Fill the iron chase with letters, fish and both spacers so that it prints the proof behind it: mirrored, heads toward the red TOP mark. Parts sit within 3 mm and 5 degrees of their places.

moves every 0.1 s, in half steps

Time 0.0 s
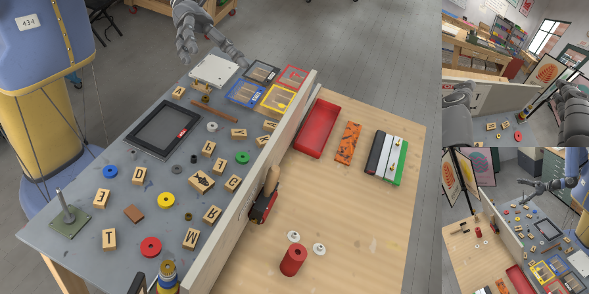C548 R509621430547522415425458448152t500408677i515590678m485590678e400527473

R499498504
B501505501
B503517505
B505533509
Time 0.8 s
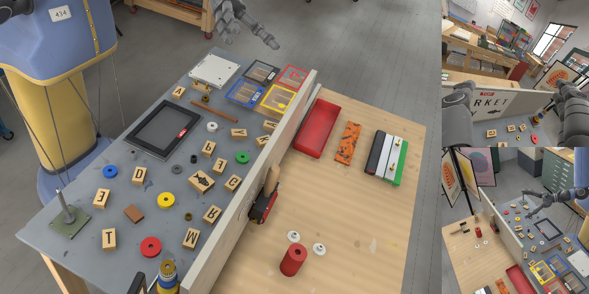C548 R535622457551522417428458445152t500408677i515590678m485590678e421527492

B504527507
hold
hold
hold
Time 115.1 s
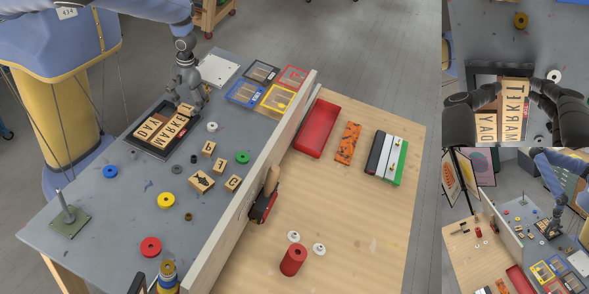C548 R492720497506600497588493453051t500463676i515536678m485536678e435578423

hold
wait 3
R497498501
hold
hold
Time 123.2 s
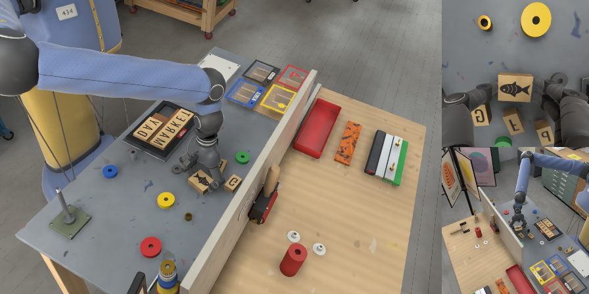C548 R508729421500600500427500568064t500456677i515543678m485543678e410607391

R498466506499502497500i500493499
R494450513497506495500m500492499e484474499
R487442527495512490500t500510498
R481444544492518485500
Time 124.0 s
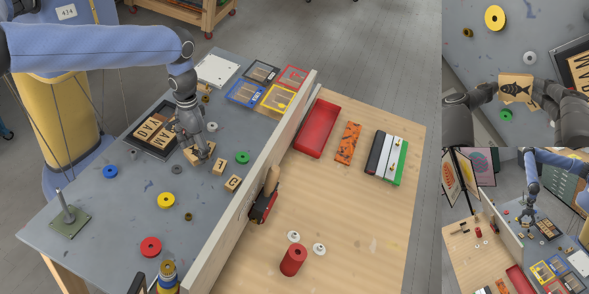C548 R500713439520598491451518586063t500457676i515543678m485542678e400599388

R460494596510542482500
R458500596513542487500
R459500594515540492500e520506509
R462502595520540498500e524502510
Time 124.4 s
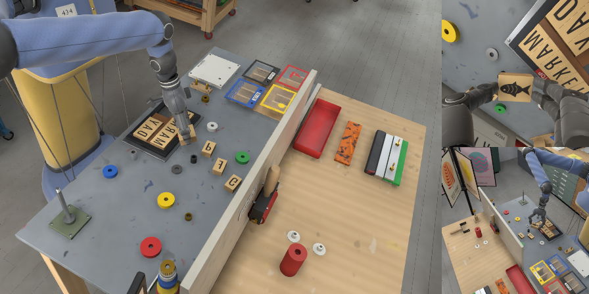C548 R491713460528596491483514597063t500457676i515543678m485543678e403600390

R462502595522540505500
R462504595522540511500
R462502595522542518500
R463502593520542521500e547506524
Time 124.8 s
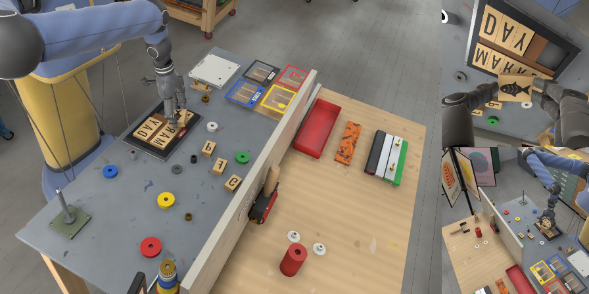C548 R483714481520598498514499599063t500457676i515543678m485542678e413600395

R465504587518538523500e548506528
R469508580513536523500e549510529
R474514565510530522500e546498534
R482518549506522521500e537484533
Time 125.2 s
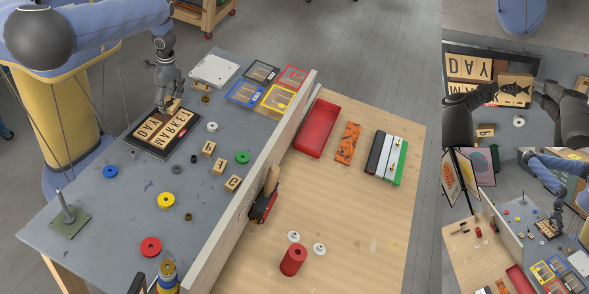C548 R476717498505600505541494591063t500457676i515543678m485542678e425600403

R490518530504514514500e523492520
R494514517502506507500
R498506508501502503500
hold
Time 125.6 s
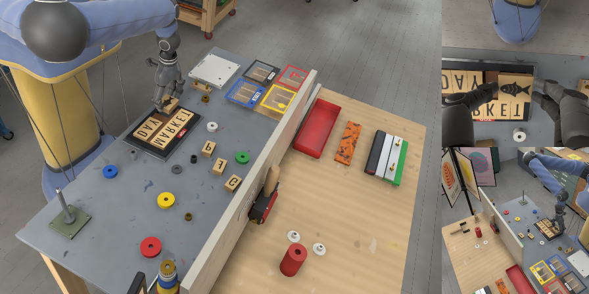C548 R474720502498600507547495588063t500457676i515543678m485542678e429599407

R499498502
hold
hold
R497504501
R496510501502500501500
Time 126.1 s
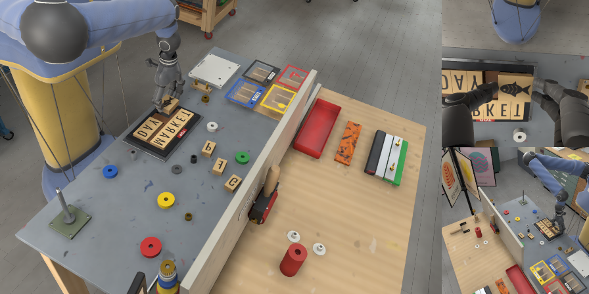C548 R474721502498600507547495588063t500457676i515543678m485542678e429599407

R497512501
R499512502
R499510502
R499506502
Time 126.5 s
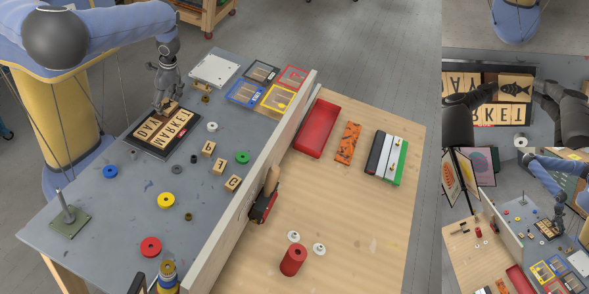C548 R474724502498600508547494588063t500457676i515543678m485542678e429602406

R499502496498500499500
R501500492496498499500
R499502496492498498500
R499504504489500494500
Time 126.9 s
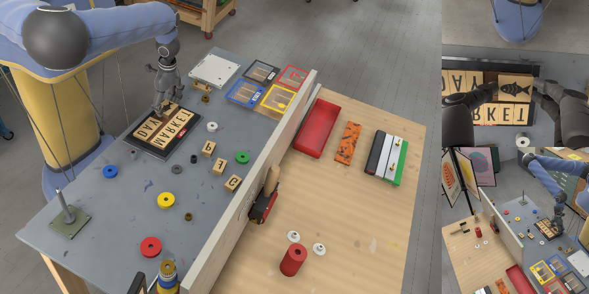C548 R474725500499600505547496588063t500457676i515543678m485543678e430602406

R500504506491500495500
R501506504494500498500
R499506504494500500500
R499504504495500503500
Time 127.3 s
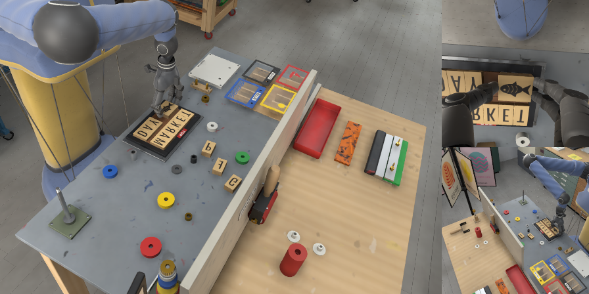C548 R474726501501600500547500588063t500457676i515543678m485543678e434601410

R501502504
R501500504498500499500
hold
hold
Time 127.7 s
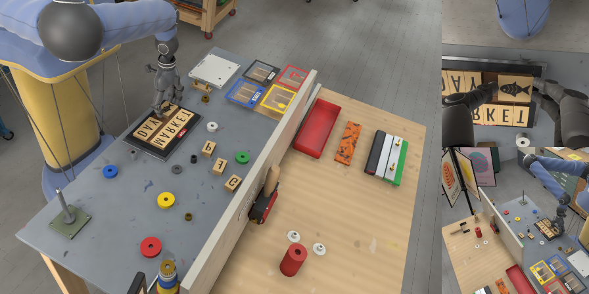C548 R474727501500600498547501588063t500457676i515542678m485542678e435601411

R499498502t500505500i500496500m500496500
Rt500501500i500500501m500500501
R499492502t500498500i500502500m500501500
R501484503t500497500i500503500m500503500
R501470504t500496499i500504499m500504499e489476501
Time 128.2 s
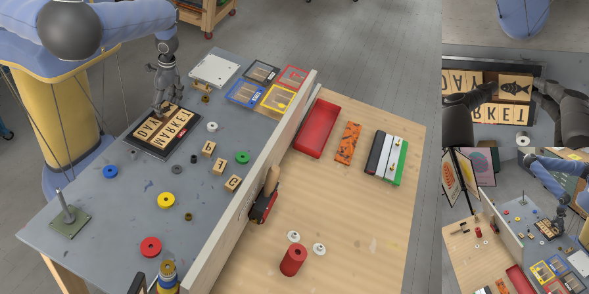C548 R474725501500600498547501588067t500455677i515544678m485544678e435600411

R499452502501500498500t500496500i500504500m500505500e479464499
R503422491499500485500t500497500m500503500e450448479
R507400477497500470500e423436466
R507396473497500465500e413438463
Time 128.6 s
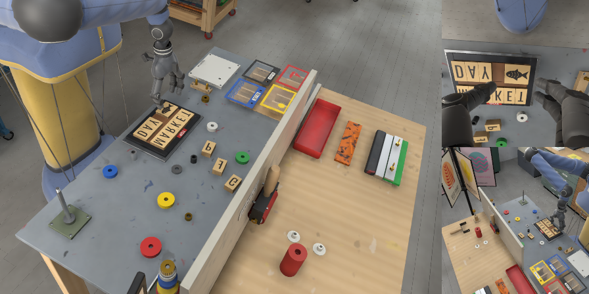C548 R475710498512599497547497588075t500451676i515548678m485548678e424588408

R506406477497500470500t500499500e420450467
R506436487499500479500e444470477
R506466496500500487500
R504486499499500496500
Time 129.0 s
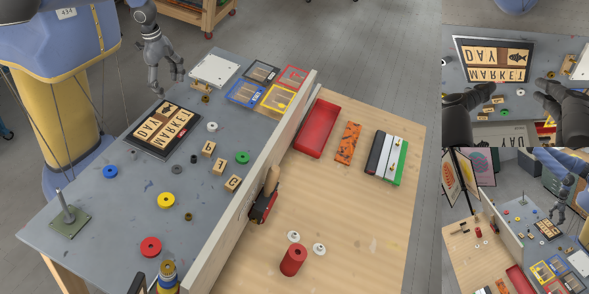C548 R477695494529596497545489589075t500450676i515548678m485548678e412579404

R502494501
hold
hold
hold
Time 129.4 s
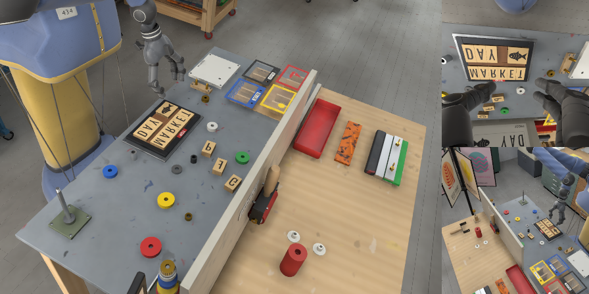C548 R477694494529595496545489588075t500450676i515548678m485548678e412579404

hold
hold
hold
hold
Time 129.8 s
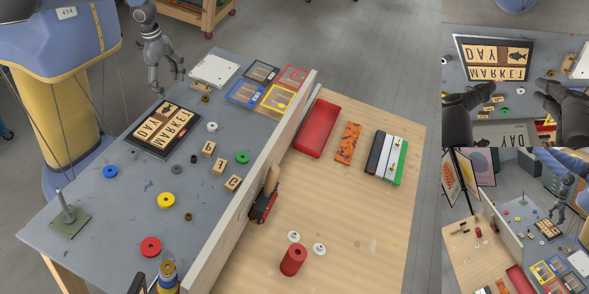C548 R477694494529596496545489588075t500450676i515548678m485548678e412579404

hold
hold
hold
hold
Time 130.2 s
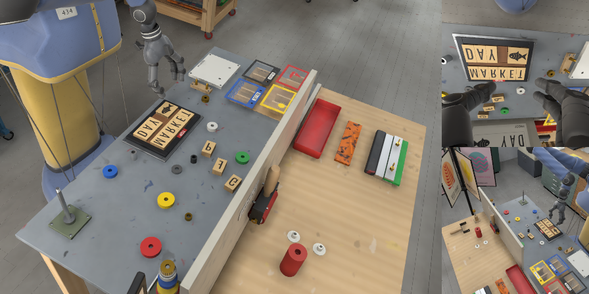C548 R477694494529596496545489588075t500450676i515548678m485548678e412579404

done
